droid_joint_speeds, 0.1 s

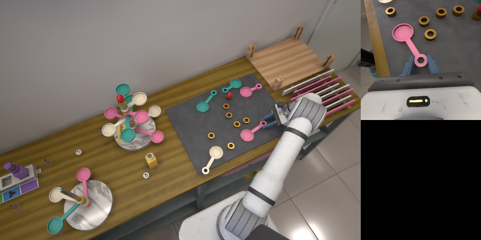R joints 59 66 76 33 75 28, 435 -402 26, 22 67 -71, 95 -30 1, 33. Torso joints 611. Base. Camera 33 199 1193, 46 -17 -87, -42 -91 -5

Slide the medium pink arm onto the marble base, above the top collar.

[0.00, 0.00, 0.00, 0.00, 0.00, 0.00, 0.74, 0.000, 0.000, 0.000, 0.00]
